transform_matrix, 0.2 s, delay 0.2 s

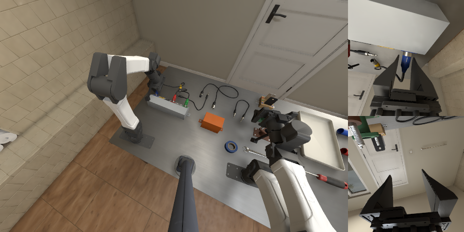R 344 -297 145, 99 7 -10, -8 100 -4, 75. L 377 304 50, 37 -5 -93, 11 99 -1, 33. Camera -96 22 630, 49 17 -85, 33 -94 0
right matrix: -0.093 -0.076 0.993 0.344 -0.051 0.996 0.071 -0.297 -0.994 -0.044 -0.097 0.145; gripper: 0.075
left matrix: -0.922 0.105 0.371 0.377 0.092 0.994 -0.052 0.304 -0.375 -0.013 -0.927 0.050; gripper: 0.033

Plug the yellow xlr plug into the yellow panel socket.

left matrix: -0.923 0.103 0.371 0.363 0.092 0.995 -0.048 0.307 -0.374 -0.010 -0.928 0.070
